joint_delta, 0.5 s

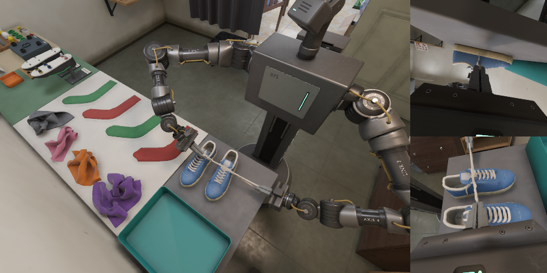R joints 97 51 -117 109 -33 28 -126, 466 -183 128, -13 71 -70, 98 19 1, 1. L joints 63 55 -109 116 2 13 -130, 409 109 63, 11 -94 -31, 99 12 0, 2. Torso joints 720. Base. Camera 767 147 920, -41 -39 -83, -65 76 -4

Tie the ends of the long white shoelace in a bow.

R502500500496497507501499 L497514498498499515493498 B500500500
